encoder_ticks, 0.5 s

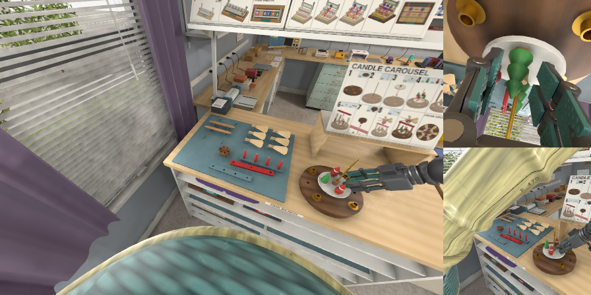R joints 145 38 -5 113 18 -38 56, 642 -339 111, 9 63 -77, -99 13 -1, 42. Torso joints 671. Camera 126 30 660, 64 26 -72, 38 -93 0
3699,2484,1987,3335,2250,1620,2688,42,671

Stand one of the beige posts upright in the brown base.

3788,2445,1941,3297,2249,1508,2731,42,671
